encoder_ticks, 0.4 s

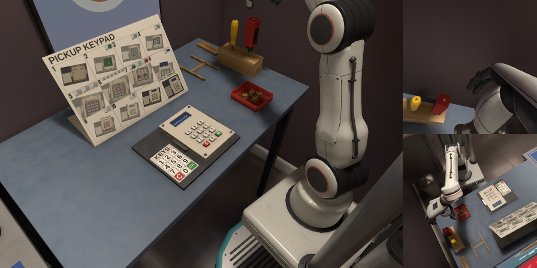R joints 13 18 57 -78 121 37, 593 -247 1174, 3 1 -100, -13 -99 -2, 90, tips 21 11 177, 34 122 178, 9 122 178, -14 57 94, -31 55 85. Torso joints 380. Base. Camera -52 531 1542, 54 -43 -73, -61 -79 1
2190,2254,2697,1164,3426,2466,90,21,11,177,34,122,178,9,122,178,-14,57,94,-31,55,85,380,0,0,2048

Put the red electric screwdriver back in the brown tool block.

done
